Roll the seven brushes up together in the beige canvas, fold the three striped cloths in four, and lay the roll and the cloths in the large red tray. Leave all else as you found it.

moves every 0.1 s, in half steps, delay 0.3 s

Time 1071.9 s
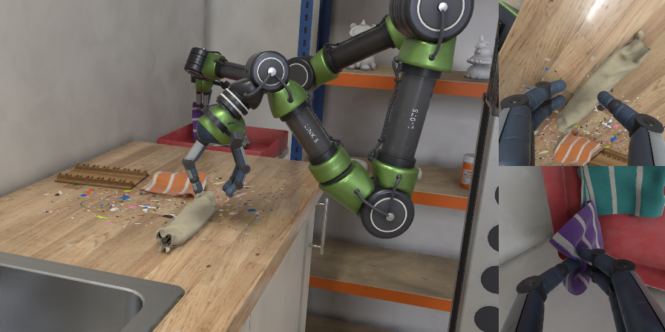C515 R466585736499589546480545413000t500487645i512503646m488502647e540542656 L486580508491600503405492468042t500530645i512471647m488471647e568588513

R494528468504500500500
R494526468
R494526466502500500500
R494526466502500500500
R494526466
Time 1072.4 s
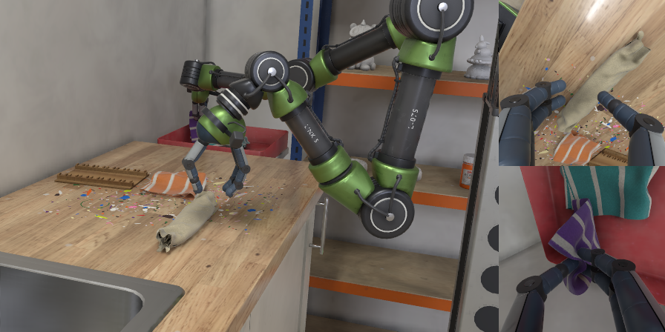C515 R464591730501587550480549415000t500487645i512503646m488502647e539543652 L486580508491600503405492468042t500530645i512471647m488471647e568588513

R494526466
R496526466
R496524464
R496524464
R496520468498500500500
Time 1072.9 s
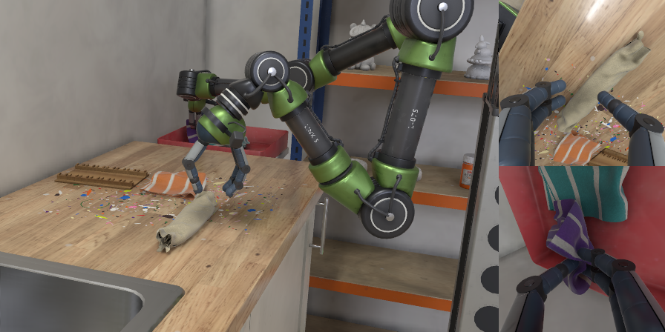C515 R462597724501586551480550416000t500487645i512502646m488502647e537543649 L486580508491600503405492468042t500530645i512471647m488471647e568588513

R496518472
R498514476
R499512478
R501508484498500500500
R501504488
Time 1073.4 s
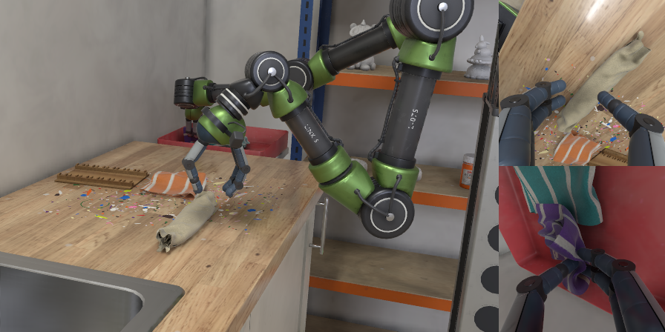C515 R460602717501586551480550416000t500487645i512502646m488502647e536543646 L486580508491600503405492468042t500530645i512471647m488471647e568588513

hold
hold
R504498498
hold
hold
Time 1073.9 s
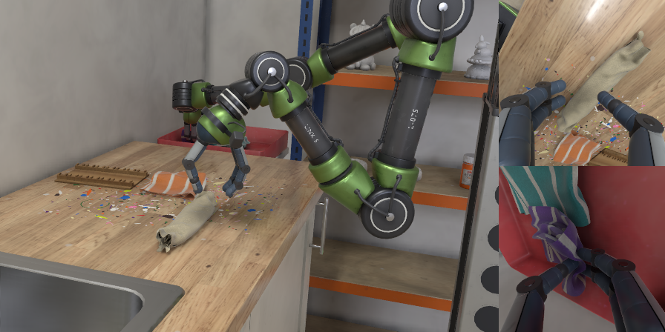C515 R459604714501587550480549415000t500487645i512502646m488502647e535542645 L486580508491600503405492468042t500530645i512471647m488471647e568588513

hold
hold
R506496500
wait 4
R506498502496500502500
R509498507490498503500
R511500515484498503500
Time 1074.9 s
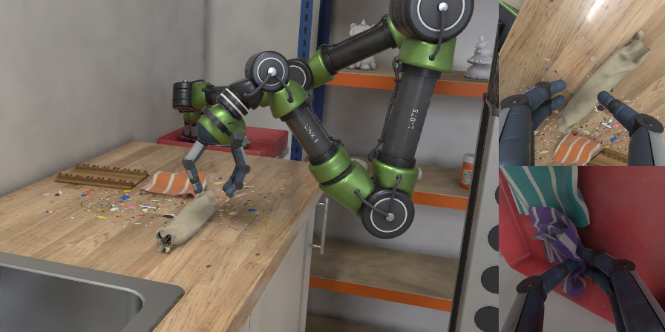C515 R460604714501587550480549415000t500487645i512502646m488502647e535542645 L486580508491600503405492468042t500530645i512471647m488471647e568588513

R511500521480498505500
R512502523474498506500
R514504525472496506500
R512504523472496506500
R511504521476498504500
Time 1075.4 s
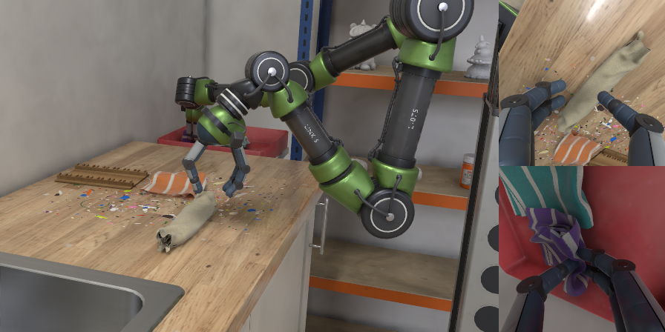C515 R461605716498591542480541411000t500487645i512502646m488502647e537544647 L486580508491600503405492468042t500530645i512471647m488471647e568588513

R509504515480498503500
R507502512486498503500
hold
R504498502496500502500
hold
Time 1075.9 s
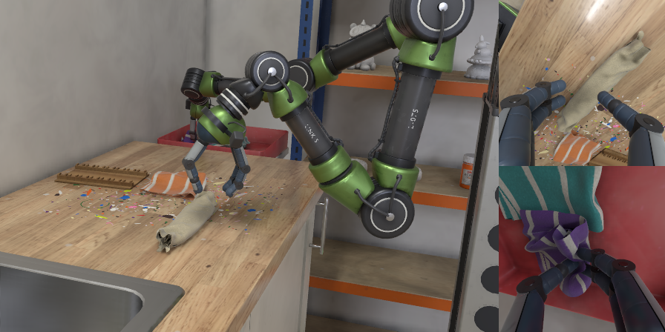C515 R462606720495597525480524405000t500487645i512502646m488502647e539543653 L486580508491600503405492468042t500530645i512471647m488471647e568588513

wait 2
Rt500504498i500499499m500497498
Rt500495500i500510501m500509500
R504496500t500486501i500520501m500518500
Rt500483501i500524501m500524500
Ri500519500m500521500
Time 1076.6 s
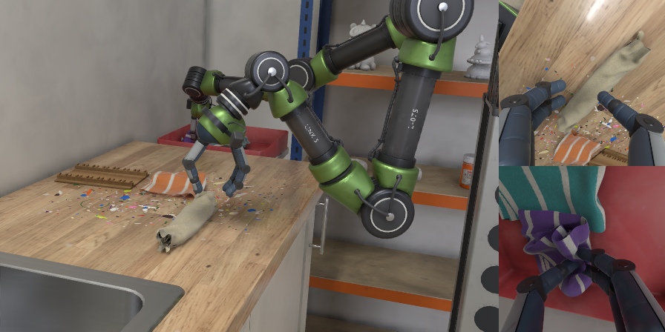C515 R462607721494597523480521404000t500488645i512503646m488502647e540543654 L486580508491600503405492468042t500530645i512471647m488471647e568588513

hold
hold
hold
hold
hold
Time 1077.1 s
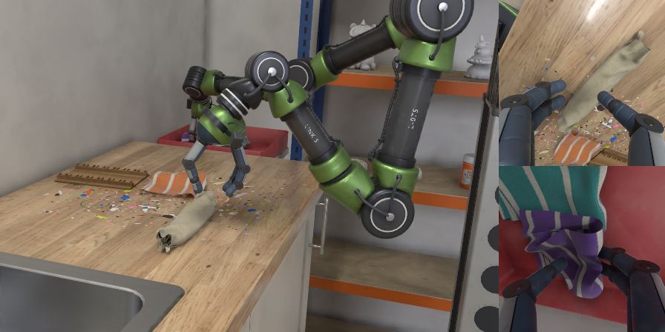C515 R462606721494597523480521404039t500471646i512527647m488526647e540543654 L486580508491600503405492468042t500530645i512471647m488471647e568588513

R502496498
R502494498
R502490498
R504488498
R504484496
R504482496
R504478496
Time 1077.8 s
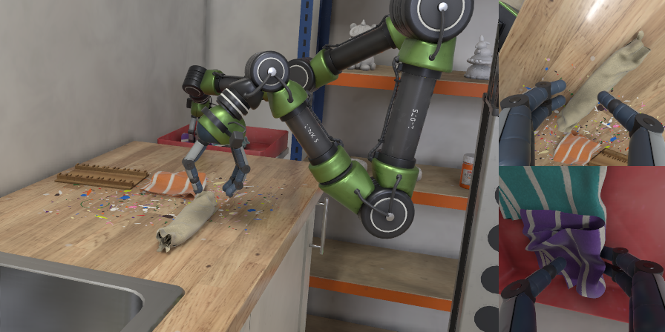C515 R462606721494597523480521404041t500470646i512529647m488529647e540543654 L486580508491600503405492468042t500530645i512471647m488471647e568588513

R504476494
R504474494498500500500
R503472492
R505468492
R505466492498500500500
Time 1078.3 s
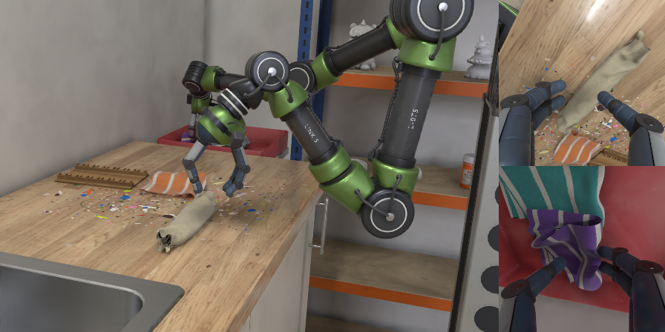C515 R462602720494597523480521404041t500470646i512529647m488529647e540545654 L486580508491600503405492468042t500530645i512471647m488471647e568588513

R503464490
R503462490496500500500
R505462488
R505462488494498500500
R507466487494498500500
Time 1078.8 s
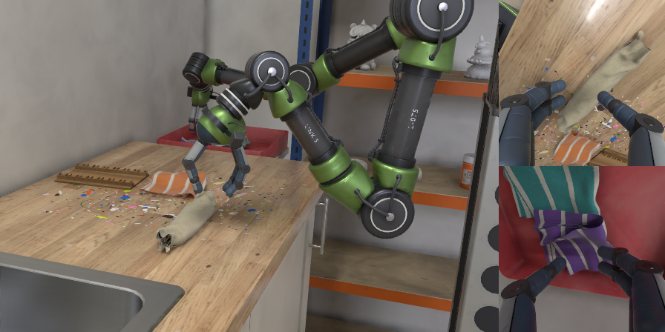C515 R463596719494598521480520404041t500470646i512529647m488529647e541546653 L486580508491600503405492468042t500530645i512471647m488471647e568588513

R507468487
R507472487494500500500
R507476489
R507478489496500500500
R505480492496500502500
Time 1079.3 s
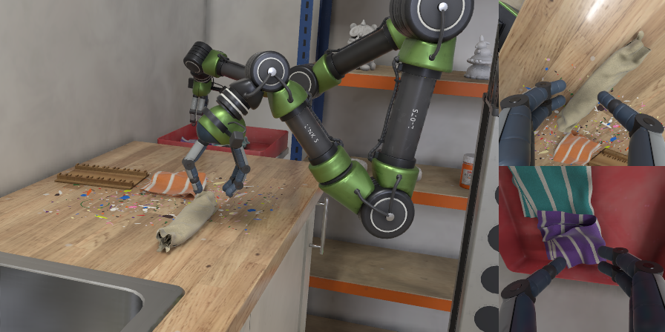C515 R463589716493598518481516403041t500470646i512529647m488529647e542547653 L486580508491600503405492468042t500530645i512471647m488471647e568588513

R505484492
hold
hold
hold
hold
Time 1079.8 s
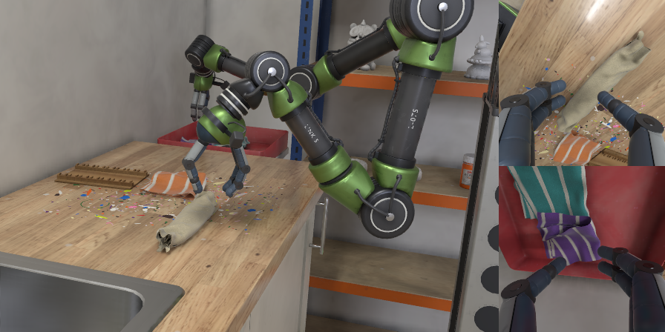C515 R464585715493599515481513403041t500470646i512529647m488529647e542548652 L486580508491600503405492468042t500530645i512471647m488471647e568588513

hold
hold
R500498500
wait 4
R500502506
R497508512498500504500
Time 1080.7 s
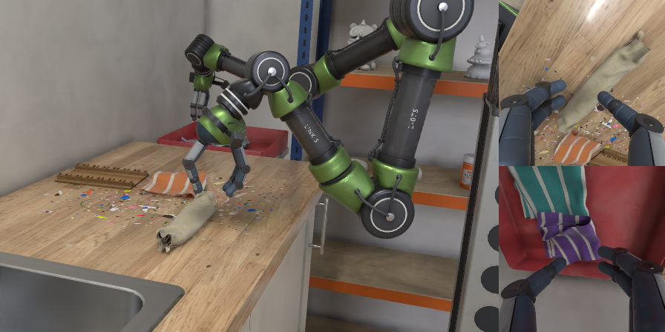C515 R464585714493599515481513403041t500470646i512529647m488529647e542548652 L486580508491600503405492468042t500530645i512471647m488471647e568588513

R495512520498502506500
R493514522496502506500
R493516522496502506500
R491516523497502508500
R493518522499502508500
R495518522499502508500
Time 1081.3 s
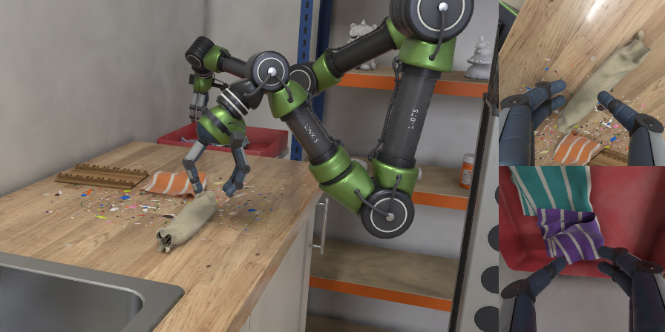C515 R463587718490599514480511403041t500470646i512529647m488529647e542546654 L486580508491600503405492468042t500530645i512471647m488471647e568588513

R495520522499502508500
R495520520499502508500
R495522520497502508500
R495522518497502508500
R497524518497502508500
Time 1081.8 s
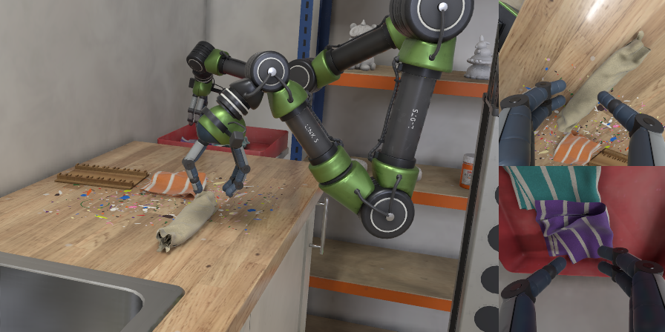C515 R461591723485598512478509403041t500470646i512529647m488529647e541544657 L486580508491600503405492468042t500530645i512471647m488471647e568588513

R499524516499502508500
R499524516499500510500
R497524514499498510500
R499528514499498510500
R499528514499500510500
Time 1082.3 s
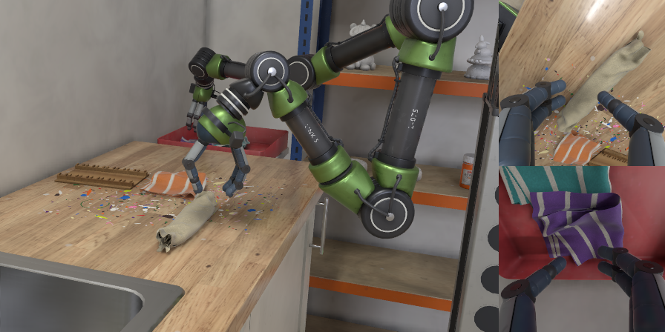C515 R460596726481598510476505403041t500470646i512529647m488529647e541541660 L486580508491600503405492468042t500530645i512471647m488471647e568588513

R503528512499500508500
R505528510499500508500
R508526505
R512524503
R520516503
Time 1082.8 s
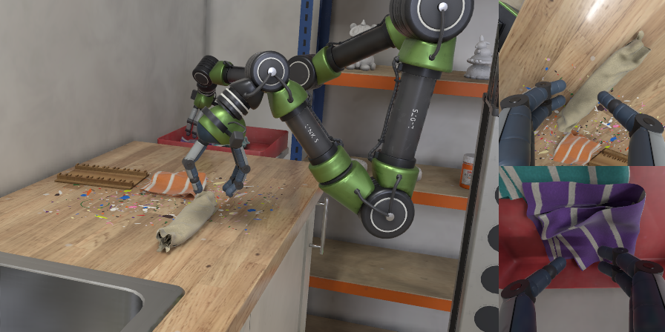C515 R459602730474596509476503403041t500470646i512529647m488529647e543541662 L486580508491600503405492468042t500530645i512471647m488471647e568588513

R528508502500500498500
R534500500
R536496500
R536496498500500498500
R536496498500500496500
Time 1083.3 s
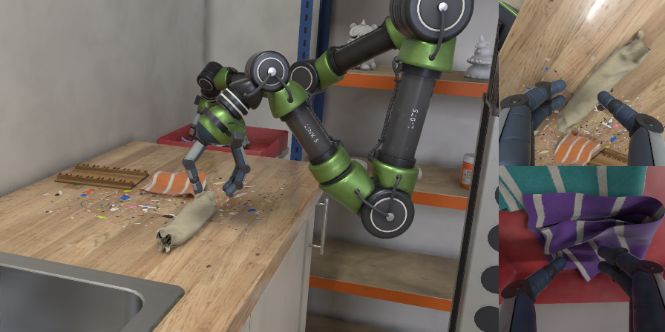C515 R462607731472596508477502403041t500470646i512529647m488529647e545545662 L486580508491600503405492468042t500530645i512471647m488471647e568588513

R534496498
R534496500498500494500
R534496500498500494500
R534494500498500494500
R532496500
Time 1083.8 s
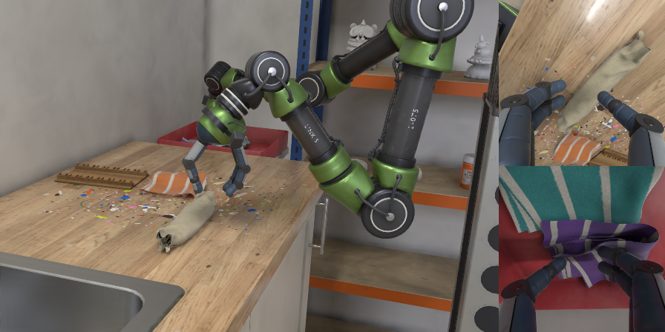C515 R469606731474596508477502403041t500470646i512529647m488529647e550552661 L486580508491600503405492468042t500530645i512471647m488471647e568588513

R528496500500500496500
R522496501500500496500
R516496499
hold
R506498498
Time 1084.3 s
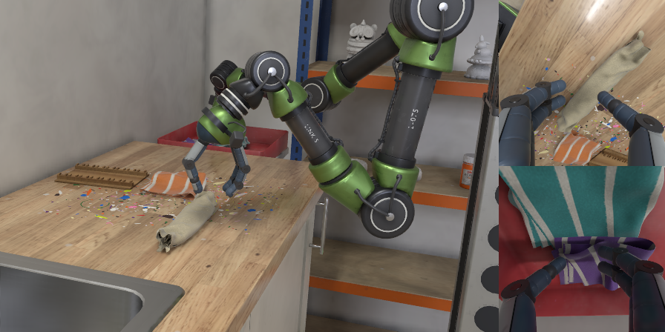C515 R474606731477597507477502403041t500470646i512529647m488529647e554556660 L486580508491600503405492468042t500530645i512471647m488471647e568588513

hold
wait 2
R506498500498500496500
R508500499498500494500
R510500499497500492500
R510502497
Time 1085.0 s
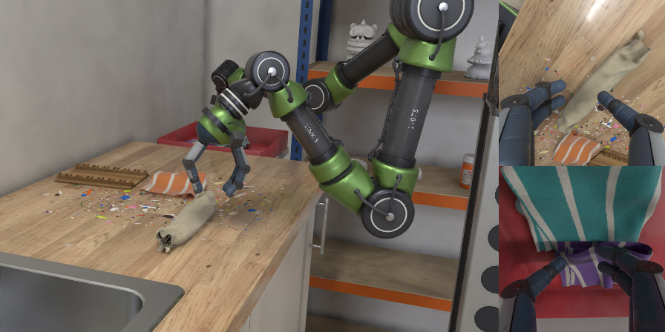C515 R476606731479598507477502403041t500470646i512529647m488529647e555557660 L486580508491600503405492468042t500530645i512471647m488471647e568588513

R510500497498500494500
R508500497
R506500500500500496500
hold
hold
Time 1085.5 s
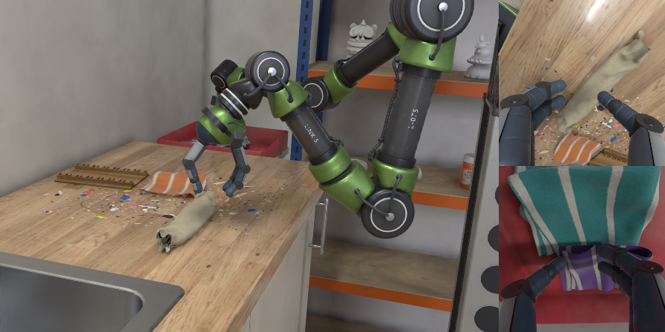C515 R478606731483598505477501403041t500470646i512529647m488529647e554556661 L486580509491600503405492468042t500530645i512471647m488471647e568588513

hold
R502490498
R502484496
R502476496
R499470492
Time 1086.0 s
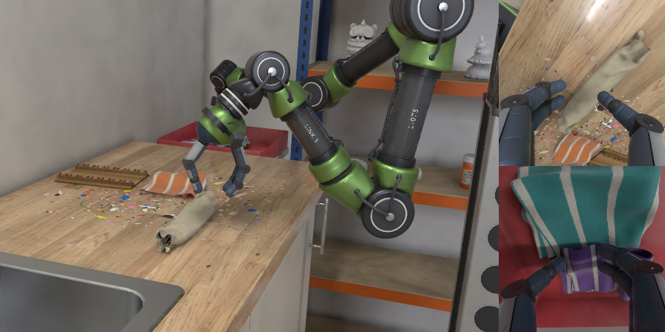C515 R479607731485599505477501403041t500470646i512529647m488529647e554555661 L486580508491600503405492468042t500530645i512471647m488471647e568588513

R497462488
R495456484502500498500
R490454477
R484454471502500496500
R482456465502500496500
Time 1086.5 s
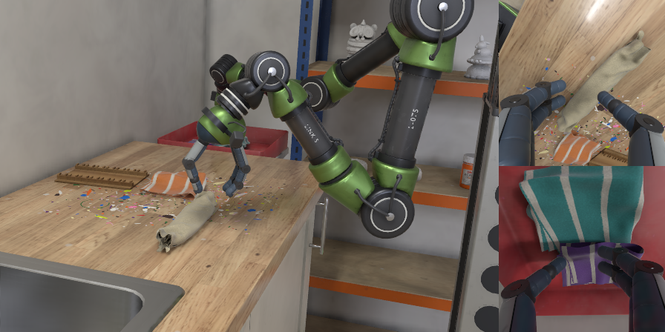C515 R478601730485599505477502403041t500470646i512529647m488529647e553555661 L486580509491600503405492468042t500530645i512471647m488471647e568588513

R477460461504500496500
R477466459
R479470461502500496500
R482476465
R486482471502500498500
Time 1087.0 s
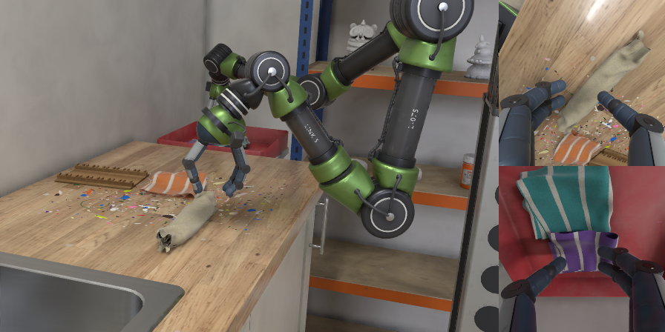C515 R475594725487599507477504403041t500470646i512529647m488529647e550554658 L486580508491600503405492468042t500530645i512471647m488471647e568588513

R488488475502500498500
R493490480
R495494488
hold
hold
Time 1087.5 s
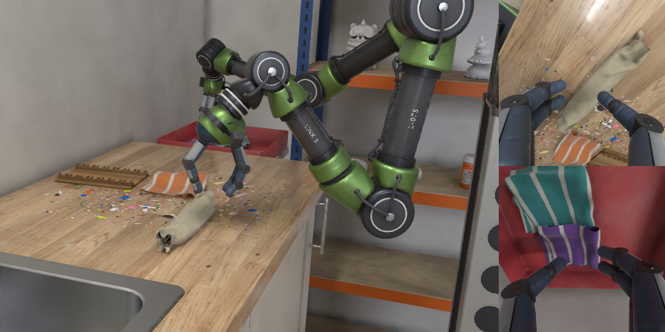C515 R471589718489599508477506403041t500470646i512529647m488529647e547552655 L486580508491600503405492468042t500530645i512471647m488471647e568588513

hold
R501494490500498500500t500505500i500496500m500496500
R503490480500494500500i500495500m500495500
R502484466500490498500t500502500i500498500m500499500
R501480456500486498500t500504499i500497500m500497500
R500474442502482498500t500501500
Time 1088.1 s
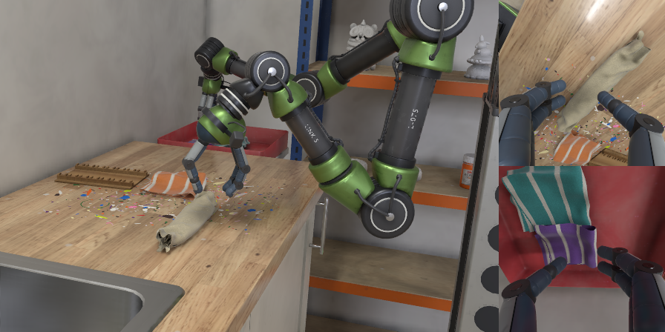C515 R470588716490599508477506403038t500472646i512527647m488527647e546552654 L486580508491600503405492468042t500530645i512471647m488471647e568588513

R501470430502476498500m500498500
R500466414502472496500
R501462402500468496500
R501464390500464496500
R502468382500462496500
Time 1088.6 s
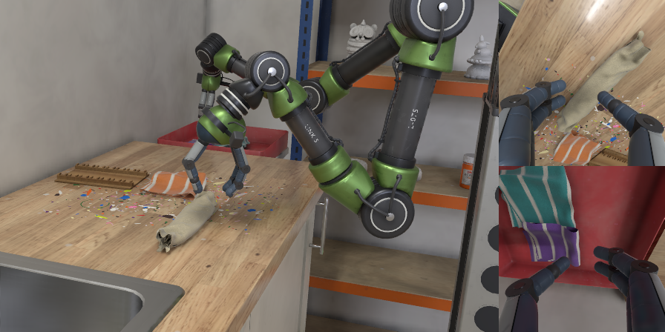C515 R470584705490599508490507401031t500475646i512524647m488524646e548556650 L486580508491600503405492468042t500530645i512471647m488471647e568588513

R502476376502460496500
R504482373502458496500
R504488373500458496500
R506490373500458496500
R507492371500458496500
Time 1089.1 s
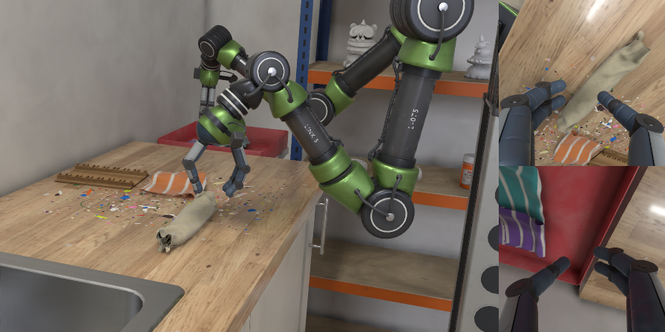C515 R470578682491599506516508402031t500475646i512523647m488524646e550563639 L486580508491600503405492468042t500530645i512471647m488471647e568588513

R509492371500458496500
R509494371500458496500
R510494373500458496500
R510494373500460496500
R510494373500460496500
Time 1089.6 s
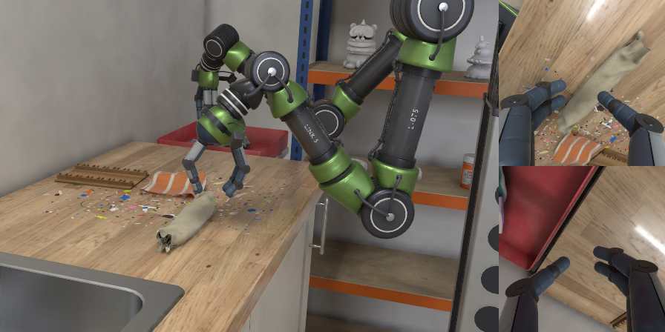C515 R470576655492600505545508411031t500475646i512523647m488524646e554568628 L486580508491600503405492468042t500530645i512471647m488471647e568588513

R508496373500458496500
R508498373500458498500
R508498373500458498500
R507498371500458498500
R505502371500458498500
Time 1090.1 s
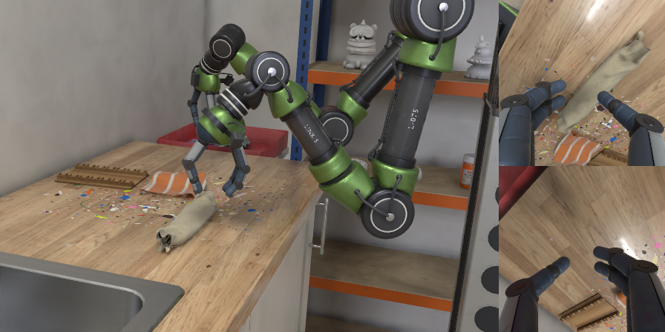C515 R472575629494600503569507428031t500475646i512523647m488524646e557571618 L486580508491600503405492468042t500530645i512471647m488471647e568588513

R506508373500458496500
R506514373500460496500
R506516375500460498500
R504518379500460498500
R504520387500462498500
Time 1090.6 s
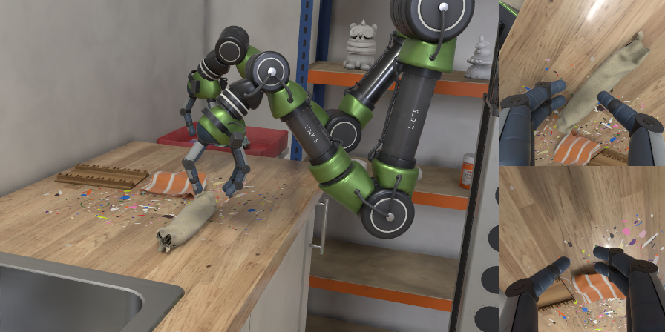C515 R473576602495600502587505452031t500475646i512523647m488524646e559572608 L486580508491600503405492468042t500530645i512471647m488471647e568588513

R503520400500466498500
R502518412498470498500
R503516426498476500500
R504514440498480500500
R505512454500484500500
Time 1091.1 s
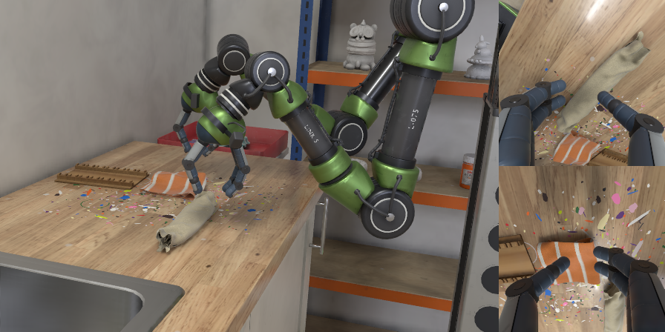C515 R473580578497600502597504477031t500475646i512523647m488524646e560571600 L486580508491600503405492468042t500530645i512471647m488471647e568588513

R502508468500488500500
R503504480
hold
hold
R502498502
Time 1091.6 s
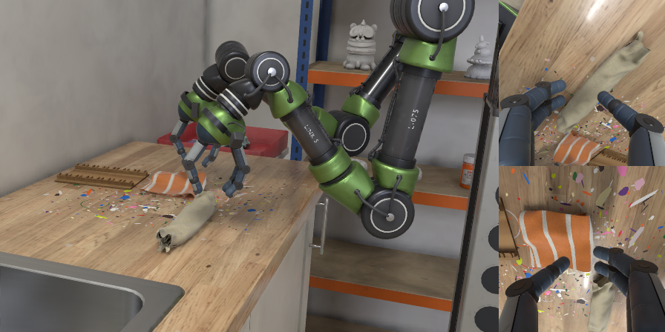C515 R473583567497600501599503489031t500475646i512523647m488524646e561570596 L486580508491600503405492468042t500530645i512471647m488471647e568588513

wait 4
R502500504
hold
hold
hold
R504504502500502500500
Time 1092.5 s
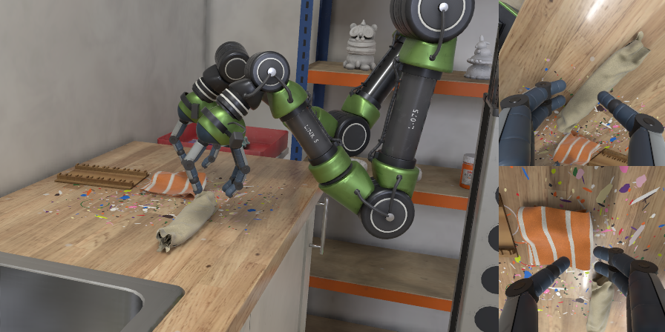C515 R473583566497600501599503490031t500475646i512523647m488524646e561570595 L486580508491600503405492468042t500530645i512471647m488471647e568588513

R506512500
R510520499500504500500
R510526499500504502500
R510534499500506502500
R508538499500506502500
R506540500
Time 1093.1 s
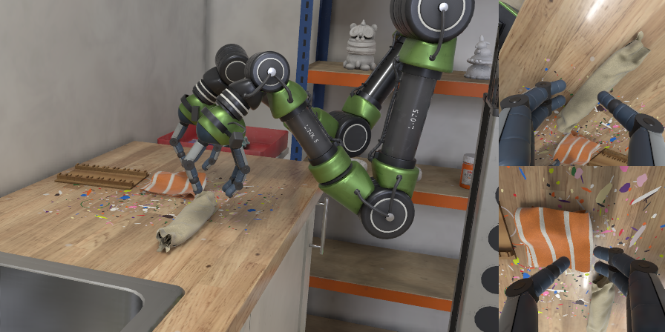C515 R473584567497600501599503489031t500475646i512523647m488524646e562571596 L486580508491600503405492468042t500530645i512471647m488471647e568588513

R506540500500504502500
R504536502
R504532502
R502526502
R502520500
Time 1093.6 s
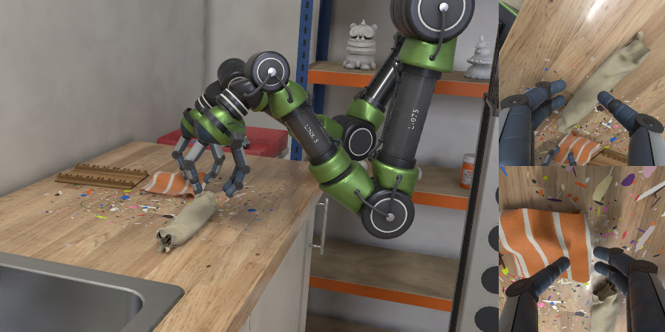C515 R475593566496600502599504485031t500475646i512523647m488524646e565573597 L486580508491600503405492468042t500530645i512471647m488471647e568588513

R502514500
hold
R502504502
hold
hold
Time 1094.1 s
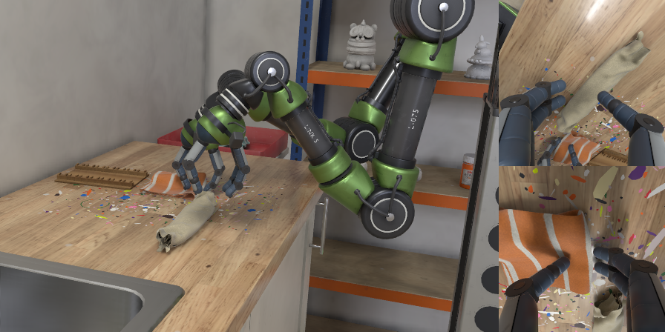C515 R475598566496600502599504485031t500475646i512523647m488524646e567574597 L486580508491600503405492468042t500530645i512471647m488471647e568588513

Rt500505500i500496500m500496500
Rt500506500i500495500m500495500
Ri500495500 L502498502
Rt500506500i500495500m500495500
Rt500506500i500495500m500495500
Rt500506500i500495500m500495500
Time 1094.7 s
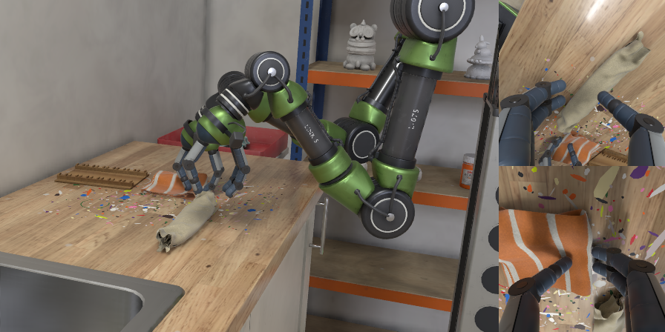C515 R474599566495600502599505485024t500479646i512520647m488520647e567575597 L486580508491600503405492468042t500530645i512471647m488471647e568588513

Rt500506500i500495500m500495500
Rt500506500i500495500m500495500
Rt500506500i500494500m500495500
Rt500507500i500494500m500495500
Rt500507499i500494499m500495500
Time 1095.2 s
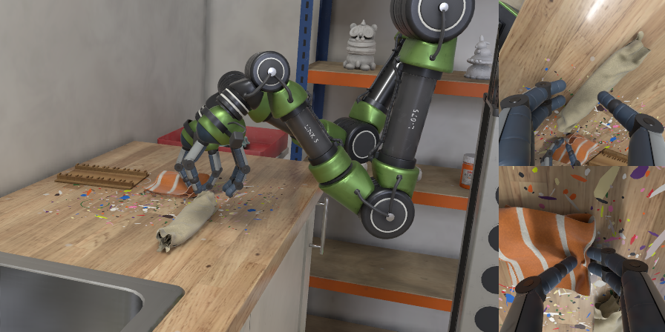C515 R474599566495600502599505485012t500485646i512515647m488515647e567575597 L486580508491600503405492468042t500530645i512471647m488471647e568588513

Rt500502499i500493499m500494500
Ri500493499m500494500
Ri500493499m500494499
Ri500493499m500493499
Ri500493499m500493499
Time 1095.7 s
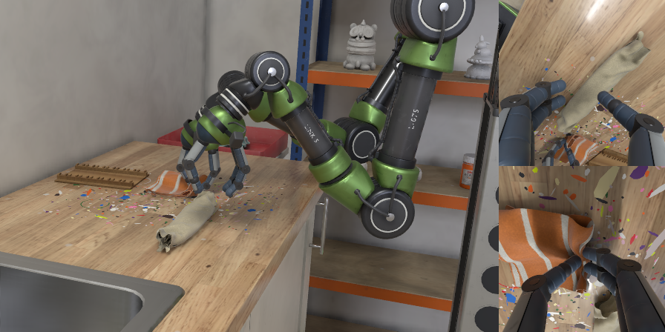C515 R474598566495600502599505485001t500491646i512509647m488510647e567574597 L486580508491600503405492468042t500530645i512471647m488471647e568588513

Rt500503499i500497499m500497499
Rt500508497i500494497m500495497
Rt500509497i500494497m500495497
hold
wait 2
R502500502
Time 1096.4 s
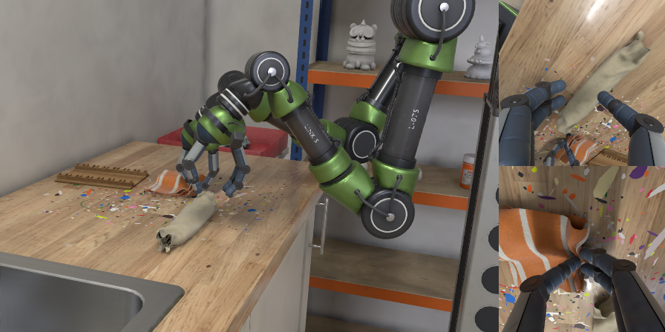C515 R475598566496600502599505485000t500491646i512505648m488505647e567574597 L486580508491600503405492468042t500530645i512471647m488471647e568588513

R502496502
R502492502
R502488502500500502500
R502482502
R500476502
R498472502500502504500
R496470504
R496468506502502504500
